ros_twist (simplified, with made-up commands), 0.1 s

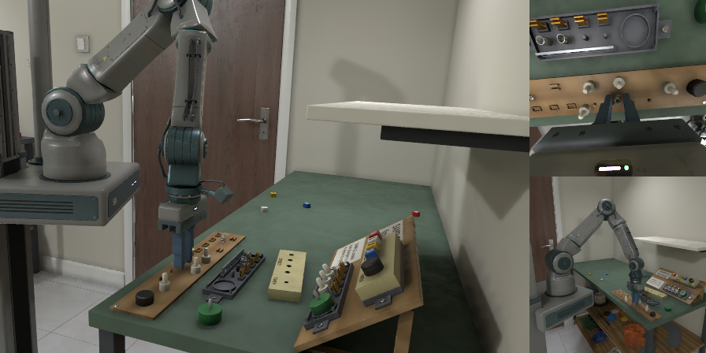R 361 -273 827, 0 0 -100, -37 -93 0, 20. Base. Camera 451 -1057 1164, 8 98 -20, 100 -7 6

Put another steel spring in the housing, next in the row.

twist: {linear: {x: 0.000, y: 0.000, z: 0.000}, angular: {x: 0.00, y: 0.00, z: 0.00}}
gripper: {position: 0.008}
cmd_vel: {linear: {x: 0.000, y: 0.000}, angular: {z: 0.00}}
